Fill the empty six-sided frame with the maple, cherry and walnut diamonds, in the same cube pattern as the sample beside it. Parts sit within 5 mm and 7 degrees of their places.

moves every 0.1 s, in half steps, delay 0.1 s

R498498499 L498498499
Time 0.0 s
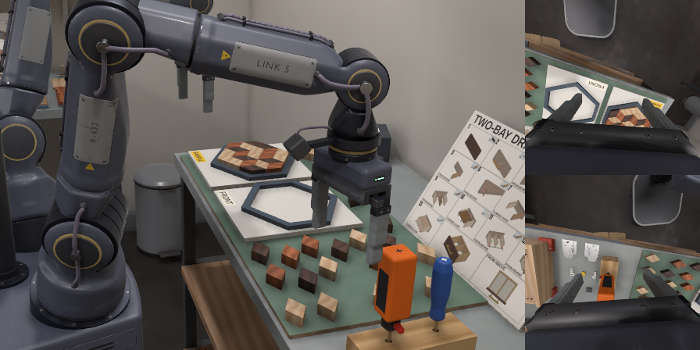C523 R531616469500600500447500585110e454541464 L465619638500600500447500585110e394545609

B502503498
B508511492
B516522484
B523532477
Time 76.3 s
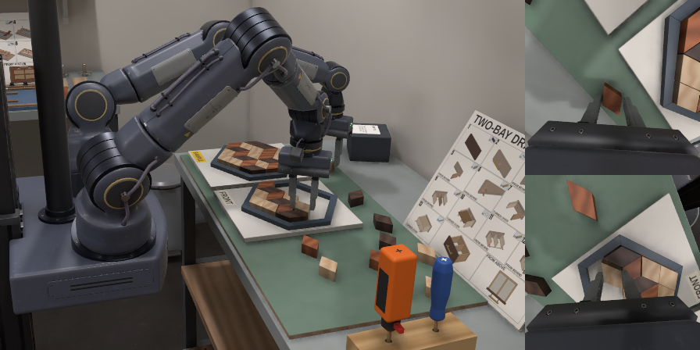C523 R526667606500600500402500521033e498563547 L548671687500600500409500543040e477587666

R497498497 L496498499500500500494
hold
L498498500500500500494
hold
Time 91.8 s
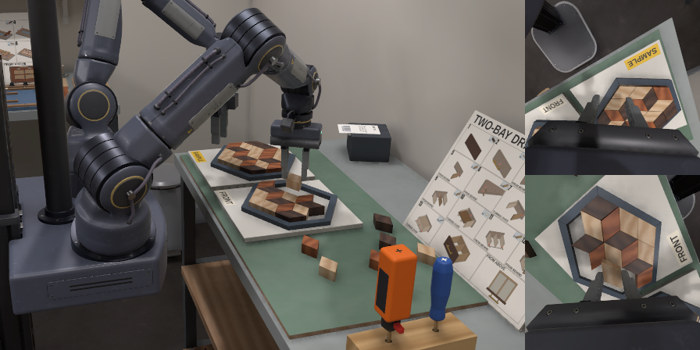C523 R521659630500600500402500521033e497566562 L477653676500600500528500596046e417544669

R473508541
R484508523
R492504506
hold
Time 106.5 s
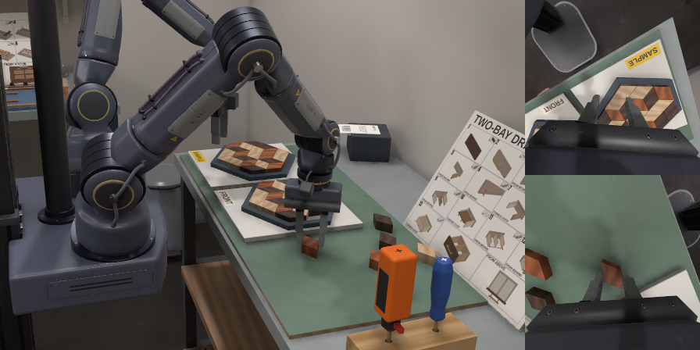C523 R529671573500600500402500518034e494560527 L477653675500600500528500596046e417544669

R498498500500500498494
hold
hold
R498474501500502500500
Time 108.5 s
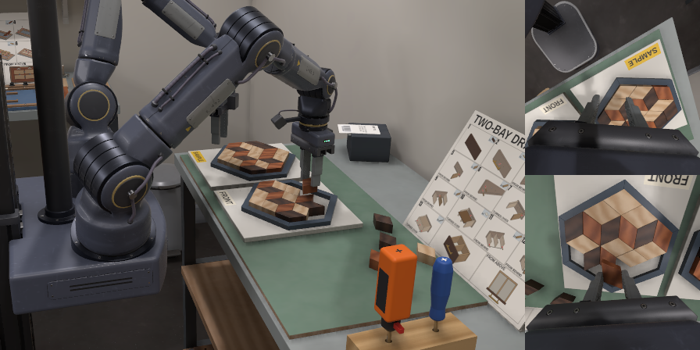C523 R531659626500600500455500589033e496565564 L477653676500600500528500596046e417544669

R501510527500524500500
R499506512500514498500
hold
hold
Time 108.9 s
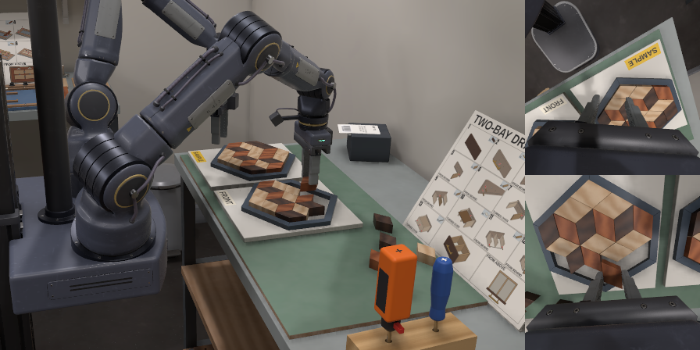C523 R532661631500600500470500595033e495568570 L477653676500600500528500596046e417544669

hold
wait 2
R499498496
hold
R499498496
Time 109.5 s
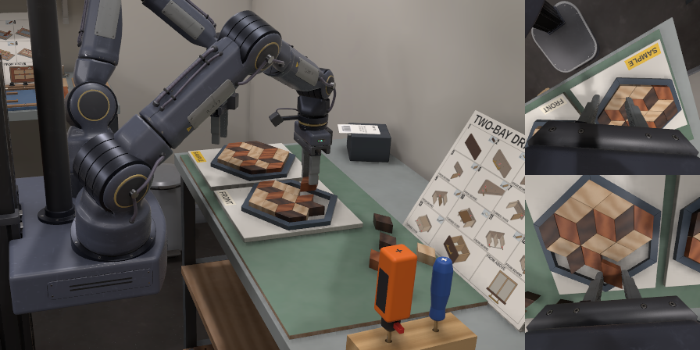C523 R532661631501600500470500595033e495568570 L477653676500600500528500596046e417544669

hold
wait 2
R497508497
R495516497500500502500
R493516494
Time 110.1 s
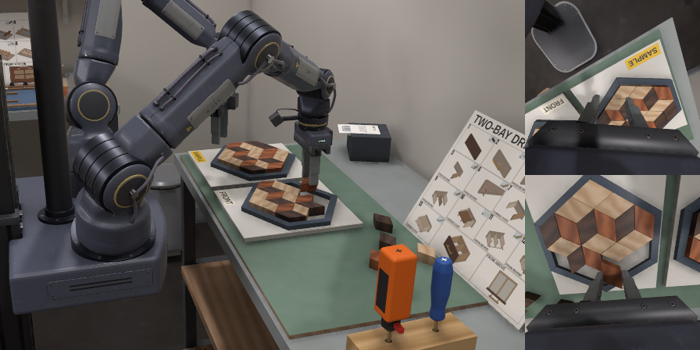C523 R532661631500600500469500595033e495568570 L477653675500600500528500596046e417544669

R492510492
R494512492
R497516495
R497512497
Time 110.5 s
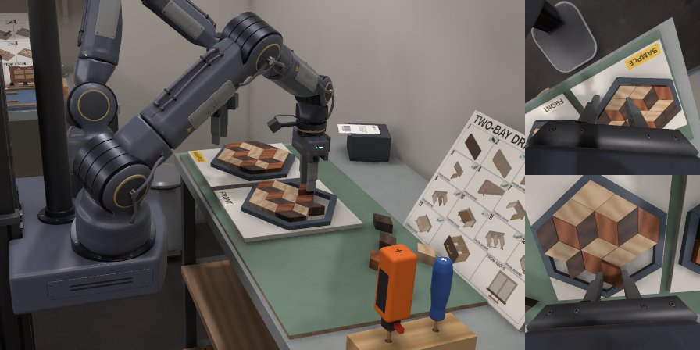C523 R530665630500600500469500595033e496569570 L477653675500600500528500596046e417544669

R497504495
hold
hold
hold
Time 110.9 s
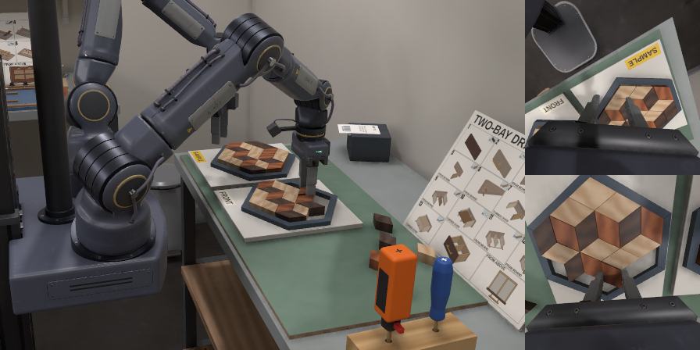C523 R530667629500600500469500595033e496569570 L477653676500600500528500596046e417544669

R497498497500500500513
hold
hold
hold
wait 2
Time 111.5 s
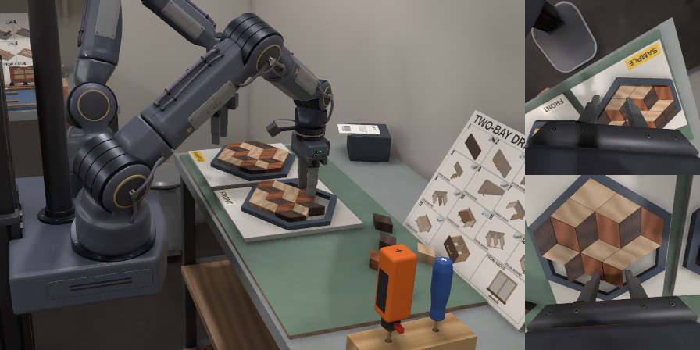C523 R530667629500600500469500595046e496569570 L477653675500600500528500596046e417544669

R503492495500496500500
R510478486500486500500
R527474468502476500500
R549484445502472500500
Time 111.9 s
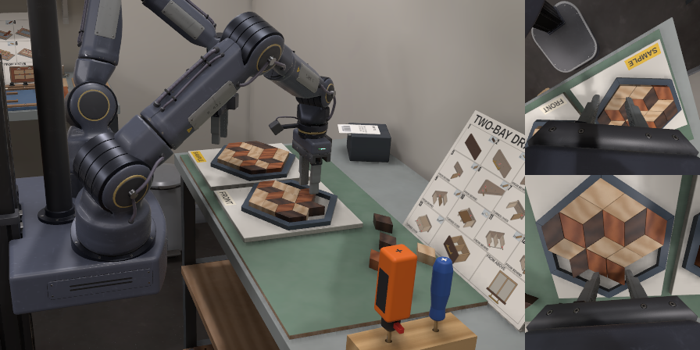C523 R532664627500600500463500593046e496569569 L477653676500600500528500596046e417544669

R564492428500468500500
R568496422500466500500
R568498420500466498500
R568500420500466498500
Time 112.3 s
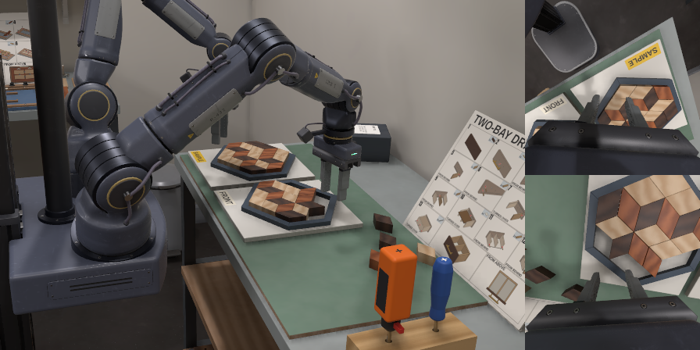C523 R546662612499600500441500581046e501569558 L477653675500600500528500596046e417544669

R570498421500466500500
R568498422500466500500
R568500420500466500500
R567500424500466500500
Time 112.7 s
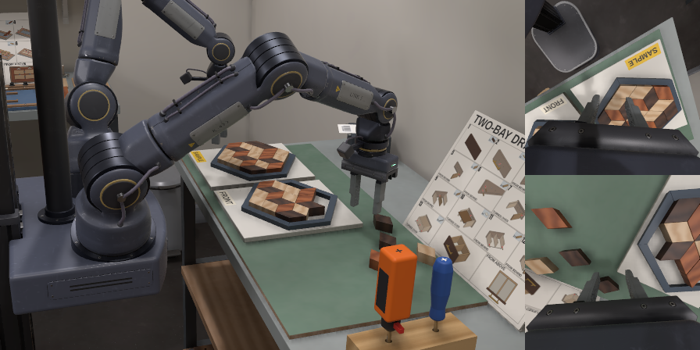C523 R562662595500600500422499563046e506573548 L477653675500600500528500596046e417544669

R567500424498466500500
R569498423500466498500
R567502426500466498500
R559508431500466498500
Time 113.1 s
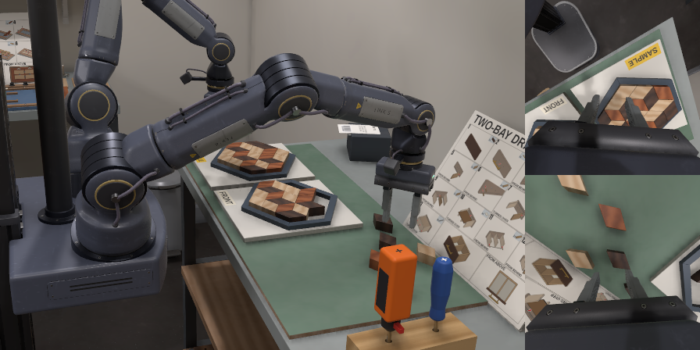C523 R577662578500600501409500541046e511581541 L477653675500600500528500596046e417544669

R547520446500468500500
R532534463500472500500
R518532480499480498500
R504514491
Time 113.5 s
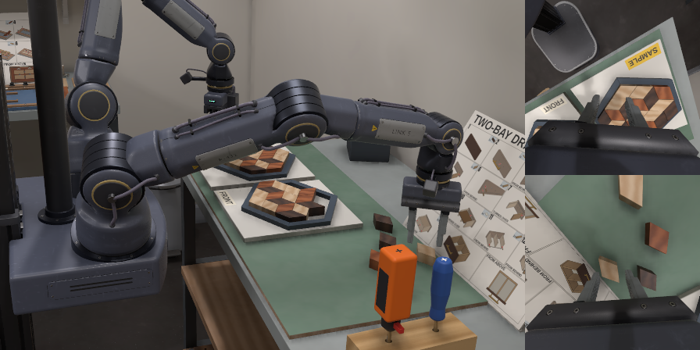C523 R586668567499600500402499520046e516591538 L477653675500600500528500596046e417544669

R499500498
R498498500500500500500
hold
hold
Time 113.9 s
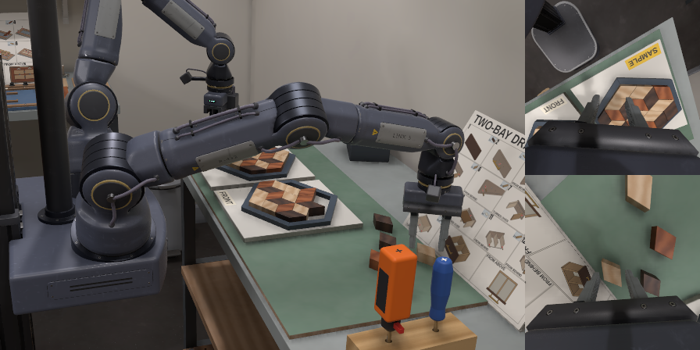C523 R587669567500600500402500518046e516592538 L477653675500600500528500596046e417544669

R498506501500500500494
R500512500
R500510500500498500494
R498502500500498500494
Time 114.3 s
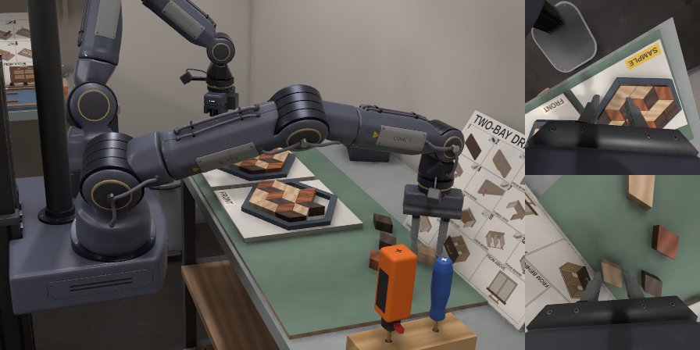C523 R587671567500600500402500518040e516593538 L477653675500600500528500596046e417544669

hold
hold
hold
R498498500500502500494
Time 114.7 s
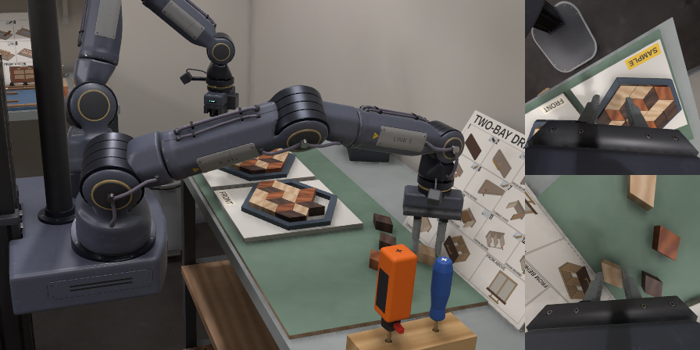C523 R587671567500600500401500517034e517593538 L477653675500600500528500596046e417544669

hold
R498498500500500500494
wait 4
R496498501
hold
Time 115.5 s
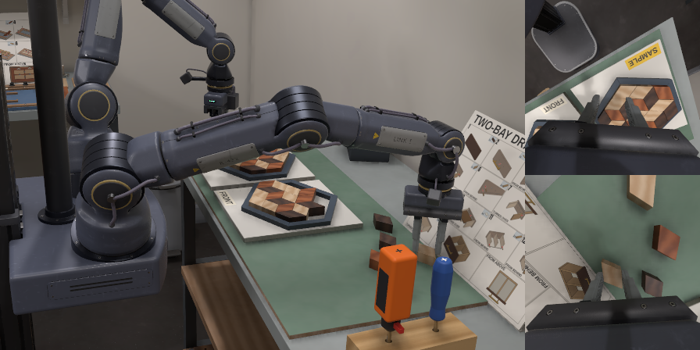C523 R587671567500600500402500517033e517594539 L477653675500600500528500596046e417544669

hold
hold
R498472501
R492448506e491480496
R473438526
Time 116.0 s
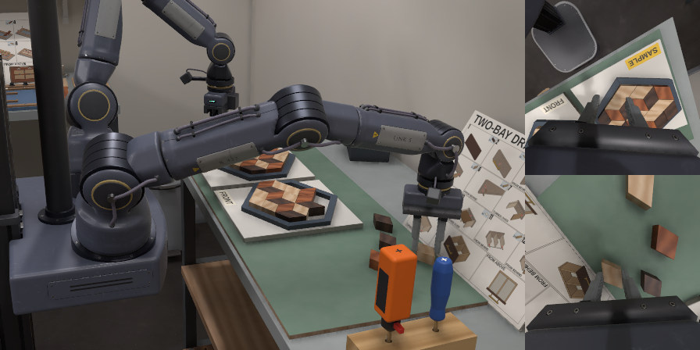C523 R587669567500600500402500517033e516592539 L477653675500600500528500596046e417544669

R451448545500502500500
R434468564
R425488574
R422498577
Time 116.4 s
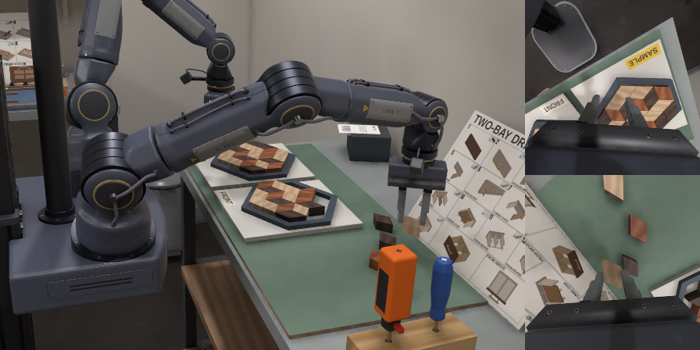C523 R578659577500600500402500518033e512582539 L477653675500600500528500596046e417544669

R422498577500502500500
R422498579
R422498579502502500500
R422498577
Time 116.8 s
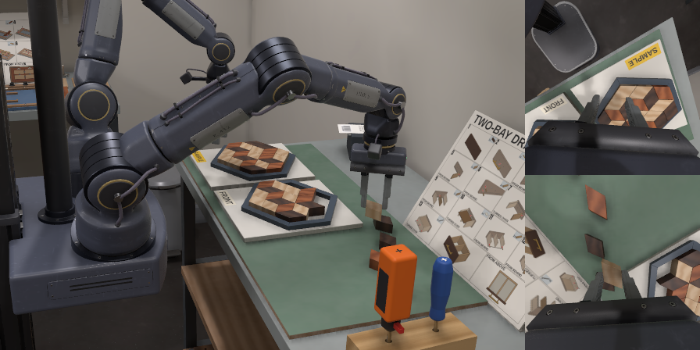C523 R561659594500600499402500519033e507574544 L477653675500600500528500596046e417544669

R422498577
R430500571500502500500e491494537
R436504562
R454508544
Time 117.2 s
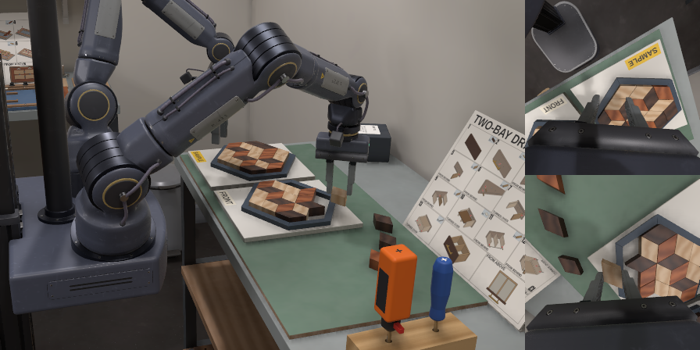C523 R545659611500600500402500520033e503570552 L477653675500600500528500596046e417544669

R470508529
R484506513
hold
hold
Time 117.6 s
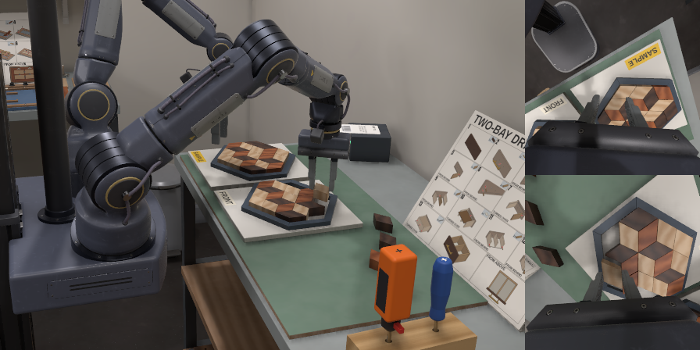C523 R538661619500600500402500521033e502570556 L477653675500600500528500596046e417544669

hold
R500498498500502500500
hold
R498504500
